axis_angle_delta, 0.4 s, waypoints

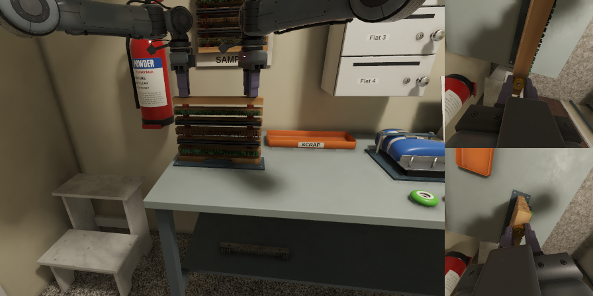R 233 -123 259, 0 0 -100, -88 -48 0, 26. L 232 97 260, 0 0 -100, -100 -8 0, 26. Base. Camera -514 -140 402, 90 14 -41, 14 -99 -3

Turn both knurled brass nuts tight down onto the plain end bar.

right position: 0.0 0.0 0.0; rotation: -0.01 0.00 -1.00 50.2; gripper: 1.2
left position: 0.0 0.1 0.0; rotation: 0.00 0.00 -1.00 50.2; gripper: 1.2
